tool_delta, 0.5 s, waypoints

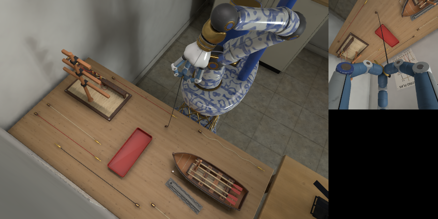R 100 671 488, -36 92 -15, -26 -26 -93, 6, tips 0 -11 131, 10 5 131, -10 5 131. Base. Camera 1152, 5 88 47, 100 -6 0

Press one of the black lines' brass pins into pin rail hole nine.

R486537456501479453494t500500501i494499496m506499496 B500500500
